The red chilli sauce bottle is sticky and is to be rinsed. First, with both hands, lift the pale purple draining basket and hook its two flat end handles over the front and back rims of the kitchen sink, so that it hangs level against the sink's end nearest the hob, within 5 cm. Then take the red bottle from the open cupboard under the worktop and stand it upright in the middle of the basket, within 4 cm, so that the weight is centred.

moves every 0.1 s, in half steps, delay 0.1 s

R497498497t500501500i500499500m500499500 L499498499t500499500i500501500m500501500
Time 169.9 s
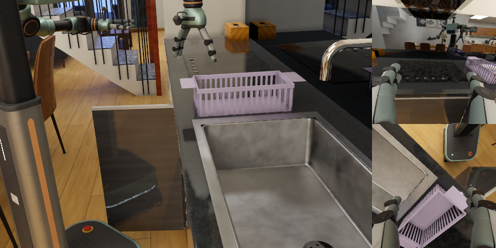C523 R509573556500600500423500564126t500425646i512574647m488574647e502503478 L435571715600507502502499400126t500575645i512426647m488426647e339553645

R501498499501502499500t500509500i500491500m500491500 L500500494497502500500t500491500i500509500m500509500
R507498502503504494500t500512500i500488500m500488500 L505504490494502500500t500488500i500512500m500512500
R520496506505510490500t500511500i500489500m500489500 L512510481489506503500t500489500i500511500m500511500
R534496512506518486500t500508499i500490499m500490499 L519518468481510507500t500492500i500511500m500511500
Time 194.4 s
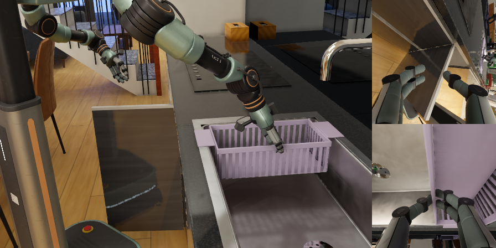C523 R568631503547588501492503600000t500492645i512508646m488509646e482533476 L428624684560568458536430438034t500526645i512475647m488474647e357555644

hold
Rt500515493i500485493m500487495
Rt500505498i500495498m500496499
Rt500499500i500501500m500501500
Rt500498500i500502500m500502500
Rt500497500i500503500m500503500
Rt500497500i500504500m500504500
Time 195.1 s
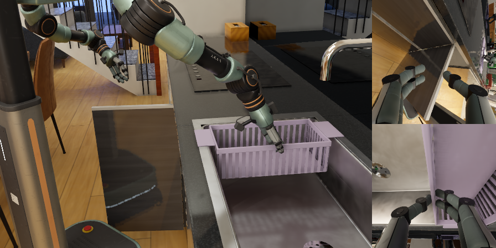C523 R568631504547588500492504600004t500489645i512510647m488510646e482533476 L428624684560568458536430438034t500526645i512475647m488474647e357555644

Rt500489500i500510500m500510500
Ri500509500
Rt500493500i500507500
Rm500503501
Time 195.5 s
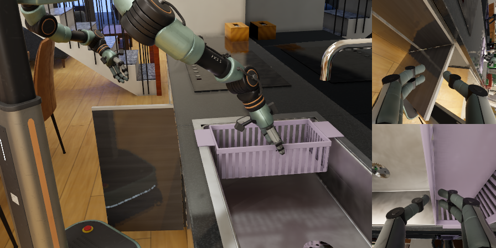C523 R568631504547588500492504600020t500480646i512518646m488518646e482533477 L428624684560568458536430438034t500526645i512475647m488474647e357555644

hold
R497492500
R496484498
R494470497
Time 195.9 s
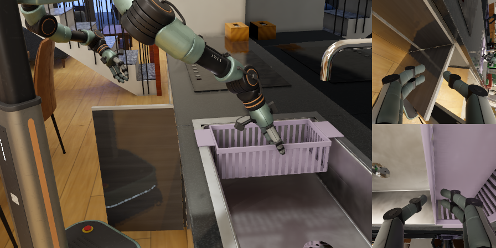C523 R568631504547588500492504600026t500478646i512521647m488521647e482533476 L428624684560568458536430438034t500526645i512475647m488474647e357555644

R489458500t500497500i500503500m500503500
R483448511
R475446523t500496500i500504500m500504500
R465456550506494497500t500495500i500505500m500505500
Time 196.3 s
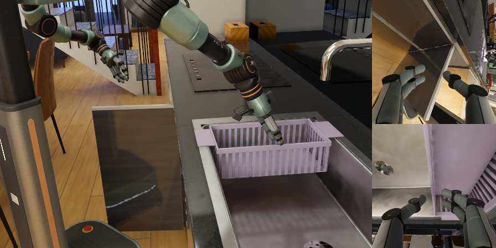C523 R565621506548588500492504600031t500475646i512524647m488524647e487519470 L428623684560568458536430438034t500526645i512475647m488474647e357555644

R456466572511490495500t500497500
R445474585517486495500t500494500i500506500m500506500
R438478589520486495500t500497500i500504500m500503500
R433482589520488495500t500493500i500507500m500506500
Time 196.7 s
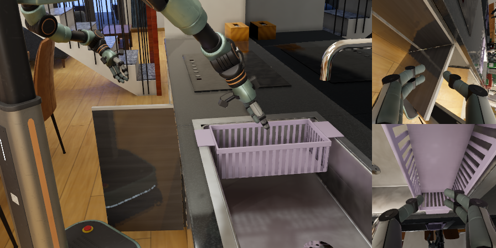C523 R557616520550586512484496599042t500470646i512529647m488529647e488513468 L428624684560568458536430438034t500526645i512475647m488474647e357555644

R427482589520488495500t500497500i500503500m500503500
R423482584520490495500t500495500i500505500m500505500
R417484581521490496500
R416484574521492496500
